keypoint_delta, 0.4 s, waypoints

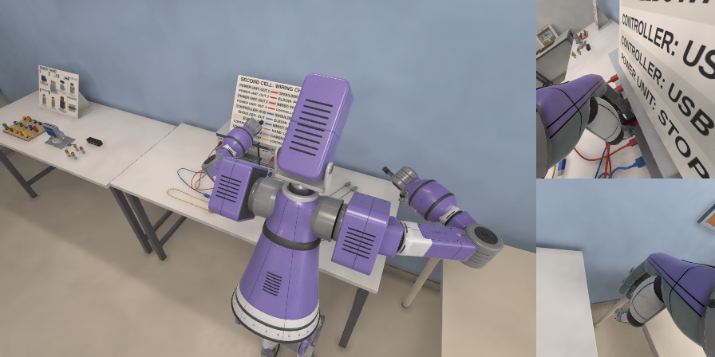R 522 921 820, -2 100 9, 90 -2 44, 25, tips 15 27 124, 24 67 125, 7 66 125, -10 41 66. L -173 988 1251, 5 99 10, 89 0 -46, 8, tips 15 -35 123, 24 -58 125, 6 -57 124, -10 -43 55. Base. Camera 1113, -2 69 72, 100 3 0

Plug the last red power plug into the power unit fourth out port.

R500500500497500498505500502t500500500i500499500m500500500r500500500 L497500503494500504507500497t503481493i498511496m499510495r500500500 B500500500
